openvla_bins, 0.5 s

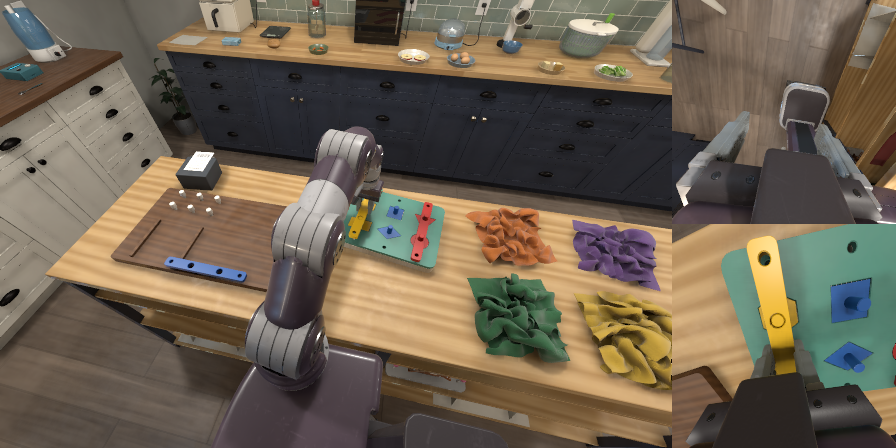R 96 -54 915, 3 58 82, 93 28 -23, 29. L -416 530 301, 0 62 78, 21 -76 61, 94. Base. Head -78 51. Camera 752, 0 -62 -78

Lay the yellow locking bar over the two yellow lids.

128 134 135 128 128 128 55 128 128 128 128 128 128 255 128 128 128 128 128
